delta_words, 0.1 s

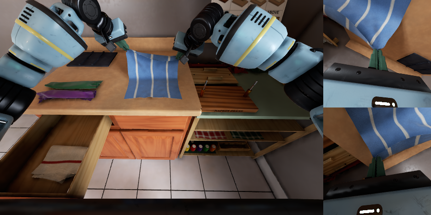R 83 226 525, -23 73 64, -95 -30 0, 2. L -166 190 542, 26 73 63, -95 30 5, 1. Base. Head 0 49. Camera 1260, 0 75 66, 100 0 0

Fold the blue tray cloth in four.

R down 4 near 13 tipnear 2 ccw 1 tipleft 1 close 1 L left 1 down 5 near 14 tipnear 3 cw 2 tipright 1 close 1 E501500
